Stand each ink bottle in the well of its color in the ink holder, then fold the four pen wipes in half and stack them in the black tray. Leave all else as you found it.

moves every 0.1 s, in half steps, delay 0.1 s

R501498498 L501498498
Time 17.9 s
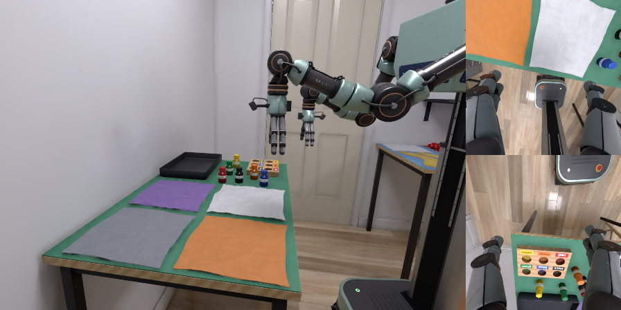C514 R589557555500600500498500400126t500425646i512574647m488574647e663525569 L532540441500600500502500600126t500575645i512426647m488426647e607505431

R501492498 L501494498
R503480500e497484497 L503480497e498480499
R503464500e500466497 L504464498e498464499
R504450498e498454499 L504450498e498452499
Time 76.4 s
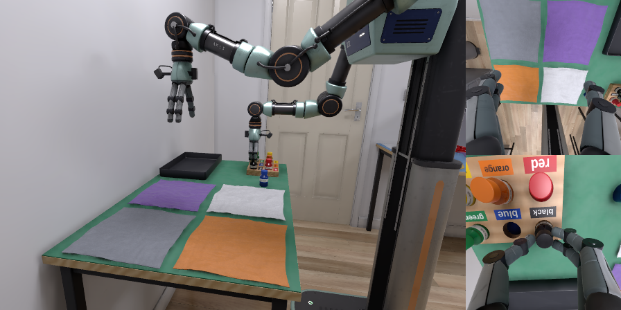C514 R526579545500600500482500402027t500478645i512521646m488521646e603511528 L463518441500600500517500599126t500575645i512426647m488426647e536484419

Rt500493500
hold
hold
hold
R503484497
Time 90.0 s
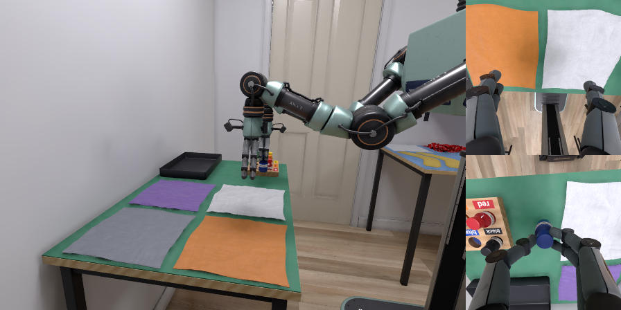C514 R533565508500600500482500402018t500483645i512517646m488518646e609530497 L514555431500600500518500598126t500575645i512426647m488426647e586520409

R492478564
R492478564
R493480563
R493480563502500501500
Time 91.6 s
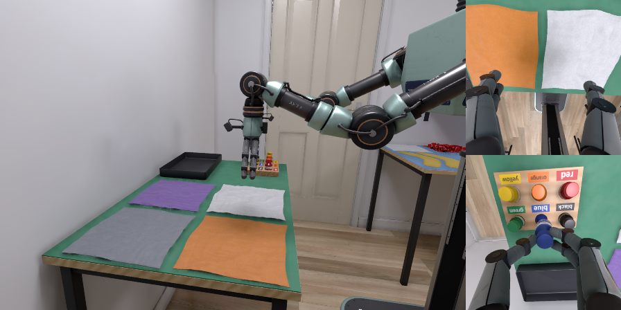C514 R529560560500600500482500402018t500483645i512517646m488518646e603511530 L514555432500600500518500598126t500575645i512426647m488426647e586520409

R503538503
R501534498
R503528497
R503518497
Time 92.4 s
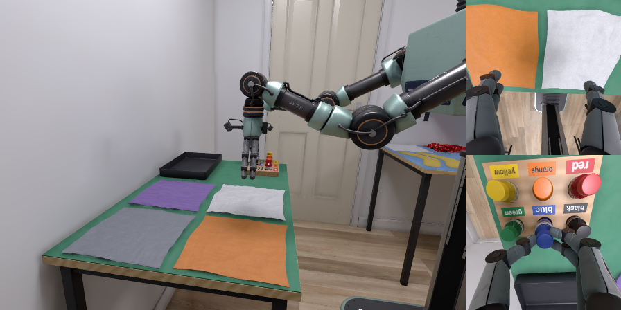C514 R529573562500600500482500402018t500483645i512517646m488518646e602511530 L514555432500600500518500598126t500575645i512426647m488426647e586520409

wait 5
R504496495
R504500495
R504504495
R504506495
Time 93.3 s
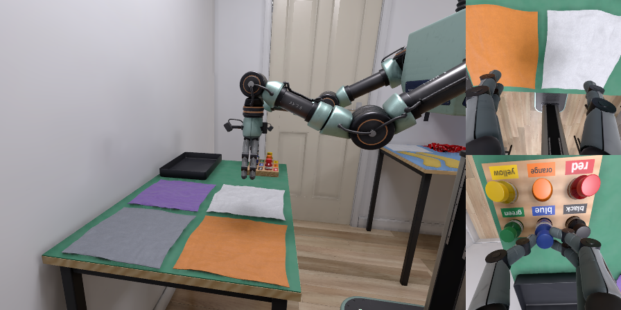C514 R529573562500600500482500402018t500483645i512517646m488518646e603511530 L514555432500600500518500598126t500575645i512426647m488426647e586520409

R504506495
R503506497
R504508498
R504508498
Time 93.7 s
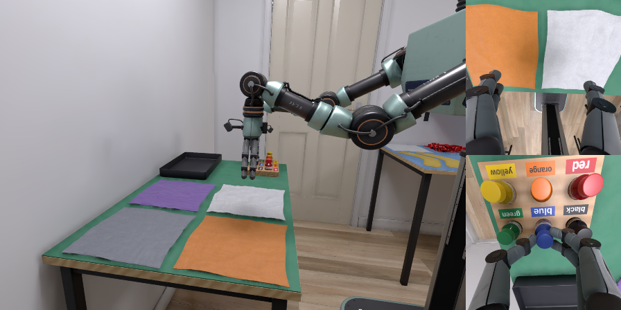C514 R529575561500600500482500402018t500483645i512517646m488518646e602511530 L514555432500600500518500598126t500575645i512426647m488426647e586520409

R504508498
R503504497
R503502497
R503500497
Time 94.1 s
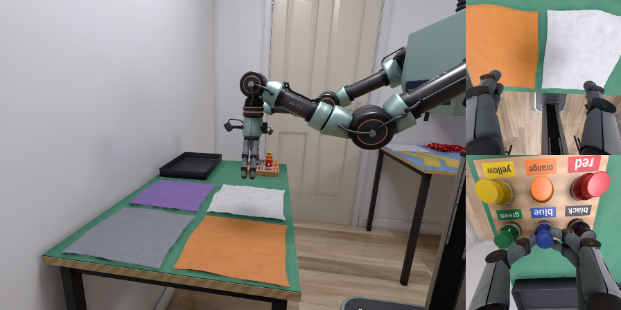C514 R529577562500600500482500402018t500483645i512517646m488518646e602511529 L514555432500600500518500598126t500575645i512426647m488426647e586520409

R503500497
R503500497
R504500498
R504500498
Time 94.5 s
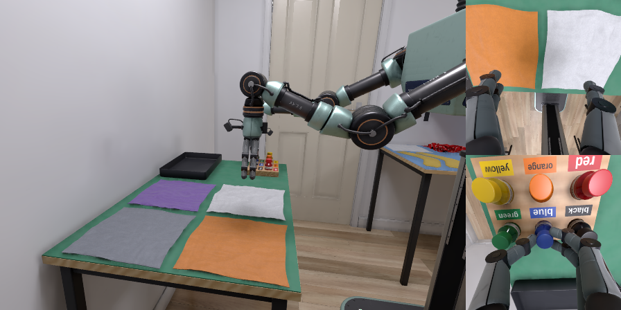C514 R529578561500600500482500402018t500483645i512517646m488518646e602511529 L514555432500600500518500598126t500575645i512426647m488426647e586520409

hold
R503500497
hold
R503496497
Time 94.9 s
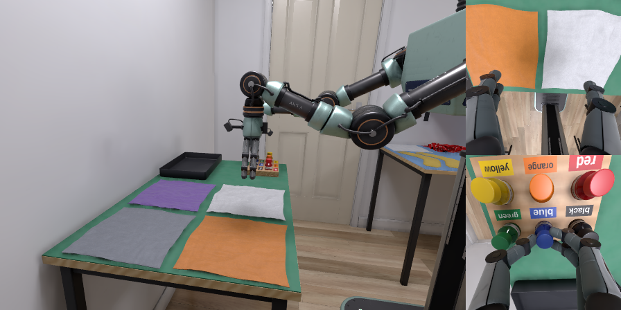C514 R529579562500600500482500402018t500483645i512517646m488518646e602510529 L514555432500600500518500598126t500575645i512426647m488426647e586520409

hold
hold
hold
hold
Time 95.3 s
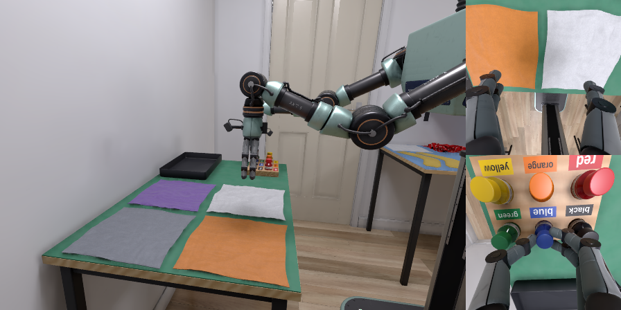C514 R529579562500600500482500402018t500482645i512517646m488518646e602510529 L514555432500600500518500598126t500575645i512426647m488426647e586520409

hold
Rt500509497i500493498m500493498
Rt500504499i500497499m500497499
R505498497t500499500i500501500m500501500
Rt500498500i500502500m500502500
Rt500497500i500503500m500503500
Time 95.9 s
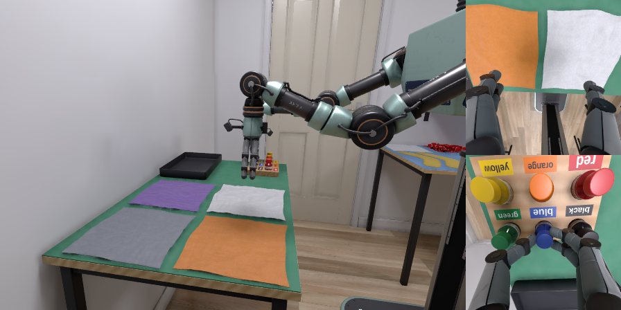C514 R529579562500600500482500402020t500482645i512518646m488518646e602510529 L514555432500600500518500598126t500575645i512426647m488426647e586520409

Rt500496500i500504500m500504500
Rt500490500i500510500m500510500
Rm500508500
Rt500493500
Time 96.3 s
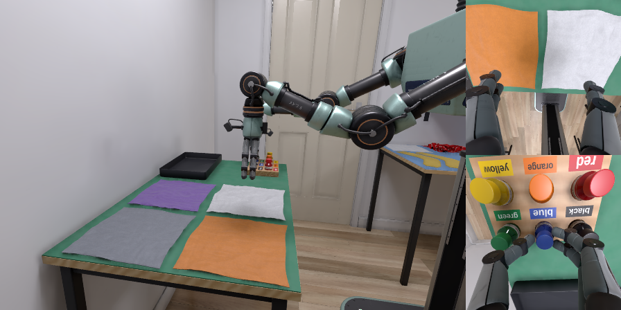C514 R529579561500600500482500402030t500476645i512523646m488523646e602511529 L514555432500600500518500598126t500575645i512426647m488426647e586520409

hold
Rm500501500
Ri500501500
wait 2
R503490497t500496500i500504500m500504500 L501500498500502500500t500493500i500507500m500507500
R503484497 L501502498500506500500t500488500i500512500m500512500
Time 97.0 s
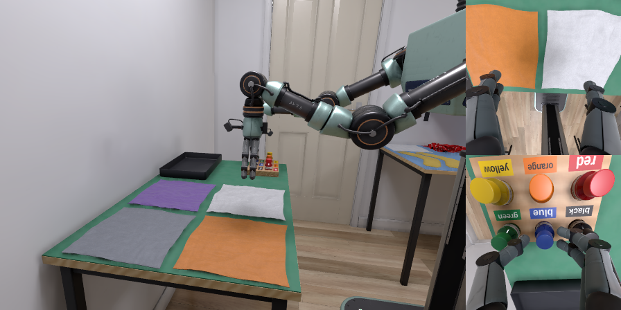C514 R529579561500600500482500402043t500469645i512529646m488529646e602511529 L514555432500600500518500598126t500575645i512426647m488426647e586520409

R504480498 L503504500500510500500t500489500i500512500m500512500
R504478498 L503506500500512500500t500491500i500511500m500511500
R503472497 L502508501500514500500t500493500i500511500m500511500
R504466495500502500500 L502510501500516500500t500494500i500511500m500511500
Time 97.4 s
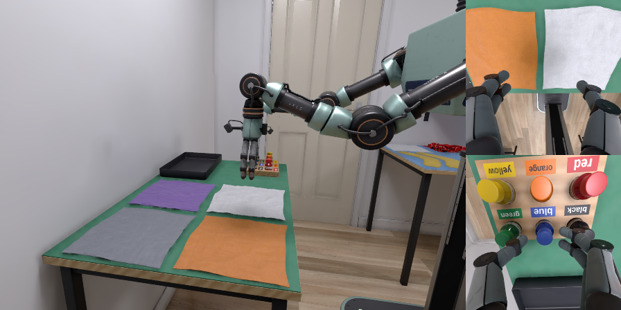C514 R529576562500600500482500402050t500466645i512533646m488533646e602511530 L514556432500600500524500597106t500562646i512440647m488440647e587520410

R502462489500506500500 L500510503502518501500t500494500i500511500m500511500
R501462480500514500500 L500512503502522501500t500494500i500511500m500511500
R500468466500522500500 L500516503500524500500t500493500i500511500m500511500
R498474456500528500500 L500518503500526500500t500492500i500511500m500511500
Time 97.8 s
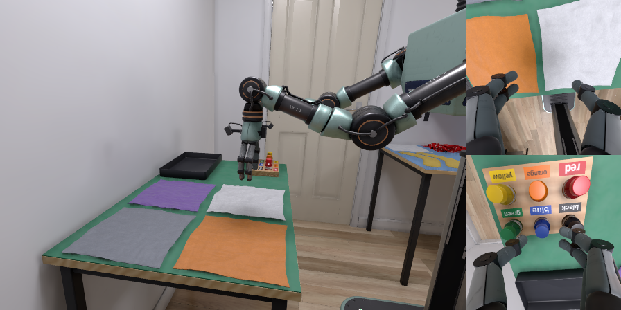C514 R529569560500600500478500403050t500466645i512533646m488533646e603512529 L513558433500600500536500593085t500555646i512453647m488453647e587521410

R496484446500532500500 L500518503500528500500t500491500i500511500m500511500
R494492442500534500500 L502518504500530500500t500491500i500505500m500505500
R496498441500534500500 L500520506500532500500t500491500i500504500m500504500
R496498441498534499500 L499520504502532501500t500491500
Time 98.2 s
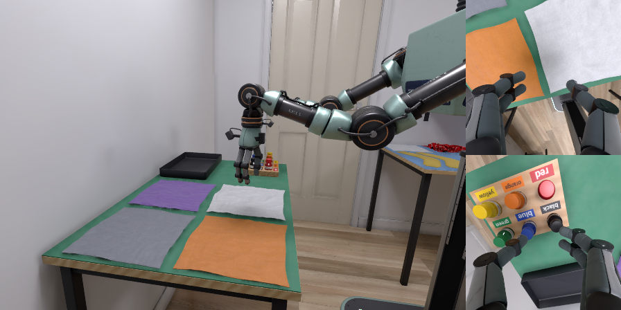C514 R528566550500600500457500410050t500466645i512533646m488533646e603516524 L513563434501600499554500584063t500545646i512465647m488465647e587521410

R494498439498536499500 L499520504502532501500t500499499i500504499m500504499
R494496439500536500500 L499520504500532500500t500491498i500510498m500510498
R494498439500534500500 L500520506500532500500t500498500i500502500m500502500
R496500441500534500500 L500518506502532501500t500489498i500506499m500506499
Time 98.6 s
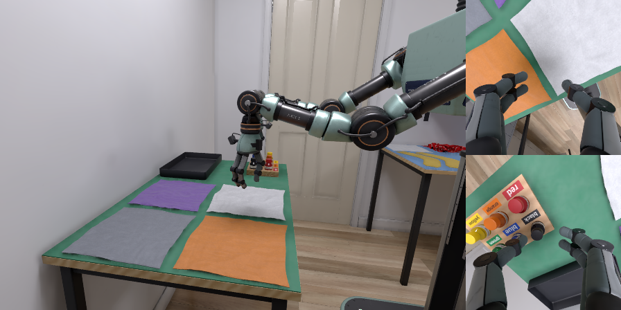C514 R526566538500600500435500424050t500466645i512533646m488533646e603519517 L512567435500600500572500569052t500538645i512469646m488469646e587521410

R496504441499536502500 L502520504500530500500t500500501i500495501m500495501
R496506441499536502500 L500520503500530500500
R496508441500534500500 L499520504500532500500t500503501
R496510441500536500500 L499520504502532501500i500498500m500498500
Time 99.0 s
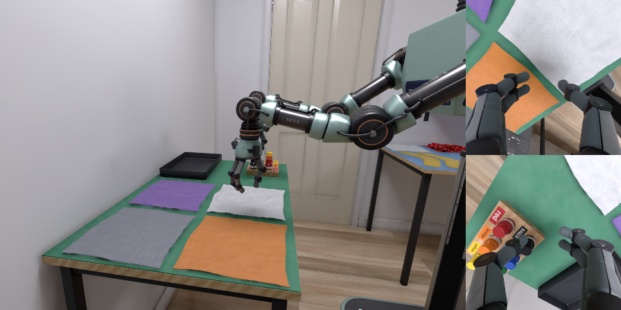C514 R525567526500600500418500442050t500466645i512533646m488533646e602521510 L512572436500600500586500551047t500533645i512469646m488469646e587521410

R496512441500536500500 L502520504502532501500
R497514442500536500500 L503520503500532500500
R497514442500534500500 L502520504500532500500
R497514442500536500500 L500520503500532500500
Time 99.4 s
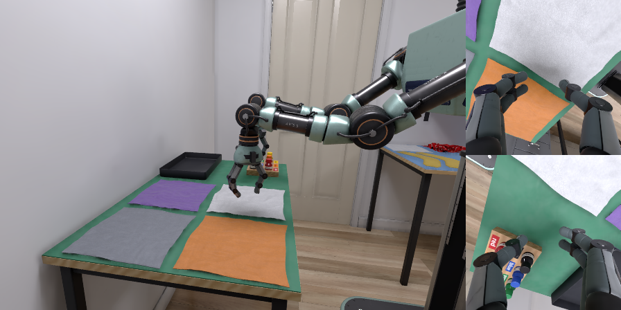C514 R524570514500600500406500465050t500466645i512533646m488533646e602522502 L512577438500600500595500530050t500534646i512467647m488467647e587520410

R496512441500536500500 L502522501500532500500
R496514444500536500500 L502520501502532501500
R496516444499534502500 L502520501502532501500
R496518446500534500500 L503520500500530500500
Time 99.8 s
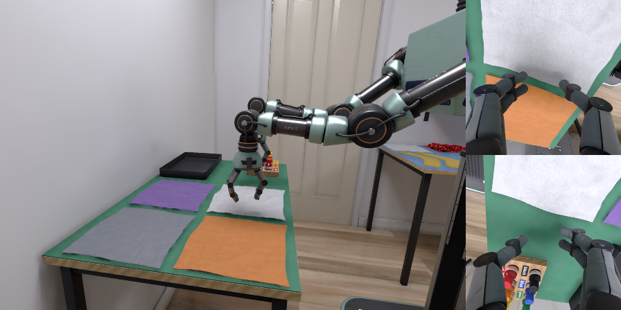C514 R522573502500600500401500490050t500466645i512533646m488533646e602522495 L511581438500600500600500507050t500534646i512467647m488467647e586519410

R498526453500534500500 L503520500500530500500
R499532462500530500500 L501518498500528500500
R502538476499522502500 L501516498500520500500
R500536484499514502500 L503512500500512500500
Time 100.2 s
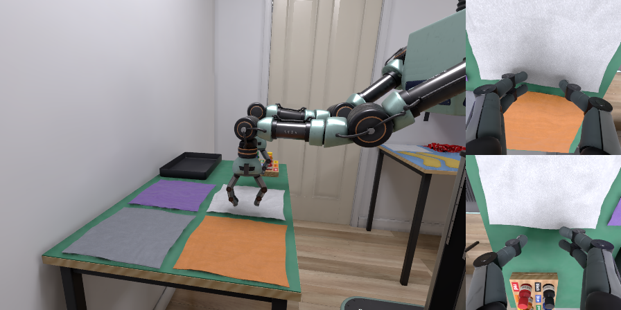C514 R522579492500600500401500513050t500466645i512533646m488533646e601521490 L511586438501600500599500486050t500534646i512467647m488467647e585519410

R502534494 L503512500
R501528498 L503510500
R503524500 L504508498
R503520500 L504506498
